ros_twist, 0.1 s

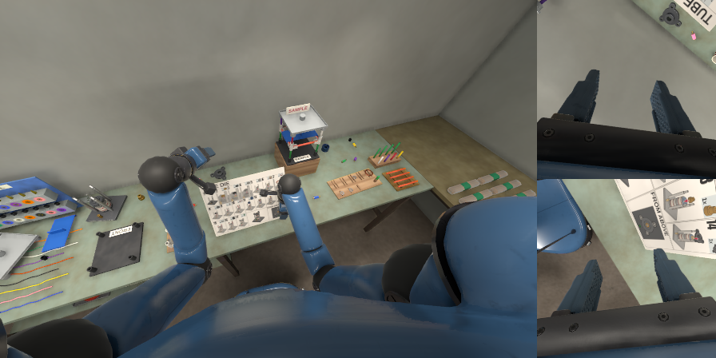R 445 -144 180, 9 2 -100, 98 -16 9, 64. L 529 121 475, 76 -15 -63, -21 86 -46, 64. Base. Camera 102 -18 902, 58 -11 -81, -19 -98 0

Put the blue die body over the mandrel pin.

right_twist: {linear: {x: 0.000, y: 0.000, z: 0.000}, angular: {x: 0.00, y: 0.00, z: 0.00}}
right_gripper: {position: 0.064}
left_twist: {linear: {x: 0.000, y: 0.000, z: 0.000}, angular: {x: 0.00, y: 0.00, z: 0.00}}
left_gripper: {position: 0.064}
cmd_vel: {linear: {x: 0.001, y: -0.007}, angular: {z: -0.01}}
